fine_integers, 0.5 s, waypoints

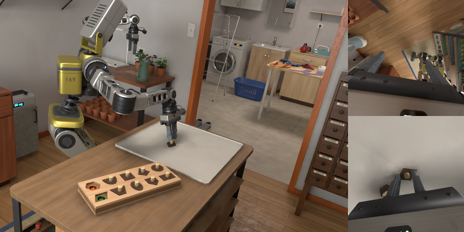R 373 -411 51, 16 -21 -96, -81 -58 0, 30. L 377 437 288, 0 0 -100, 0 -100 0, 110. Base. Camera -205 -1641 690, 39 84 -36, 92 -37 13
37325,-41145,5087,26681,-13723,3595,3031,37726,43732,28848,31414,1,-2,11000,0,0,0

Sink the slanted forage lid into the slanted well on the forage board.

37282,-41136,2971,26692,-13723,3586,3031,37727,43735,28847,31414,0,-2,11000,0,-1,-3
